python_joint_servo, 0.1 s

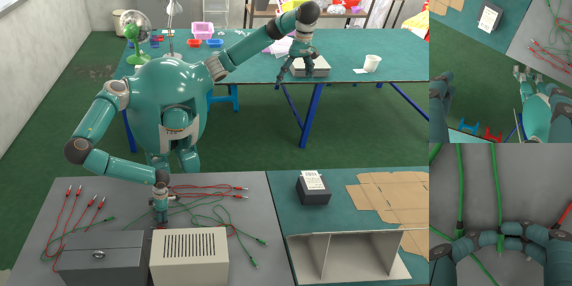R joints 85 57 -97 109 76 -68 80, 409 -212 -2, 0 -12 -99, 99 -12 1, 3, tips 0 -11 128, 12 9 128, -12 10 129. L joints 154 84 -112 79 -57 115 -66, 398 382 522, 0 0 -100, 0 -100 0, 126, tips 0 75 145, 12 -74 147, -12 -74 147. Torso joints 471. Base. Camera 1158 -351 1052, -67 35 -65, 45 89 2
right.servo_j([1.482, 1.002, -1.691, 1.894, 1.323, -1.189, 1.397])
right.gripper.move(0.003)
right.move_thumb(0.000, -0.011, 0.128)
right.move_index(0.012, 0.009, 0.128)
right.move_middle(-0.012, 0.010, 0.129)
left.servo_j([2.695, 1.466, -1.956, 1.371, -0.998, 2.013, -1.156])
left.gripper.move(0.126)
left.move_thumb(0.000, 0.075, 0.145)
left.move_index(0.012, -0.074, 0.147)
left.move_middle(-0.012, -0.074, 0.147)
torso.move(0.471)
base.move(0.000, 0.000, 0.000)

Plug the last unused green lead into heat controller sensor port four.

right.servo_j([1.490, 1.007, -1.686, 1.903, 1.333, -1.200, 1.396])
right.gripper.move(0.000)
right.move_thumb(0.000, 0.011, 0.111)
right.move_index(0.012, -0.009, 0.117)
right.move_middle(-0.012, -0.010, 0.117)
